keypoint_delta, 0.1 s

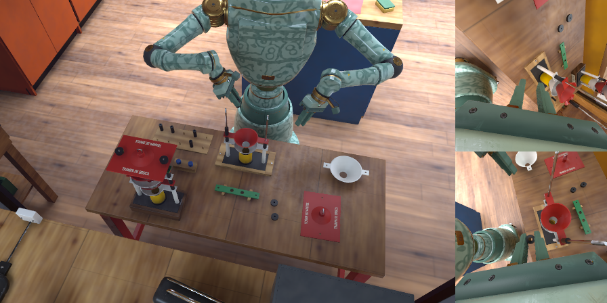R 9 1083 988, 50 85 -16, -29 0 -96, 14. L 265 1170 945, -46 84 -28, -72 -54 -44, 24. Base. Camera 1365, -2 82 57, 100 3 0

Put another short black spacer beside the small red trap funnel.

R537468484496499476491498488 L500500500 B500500500
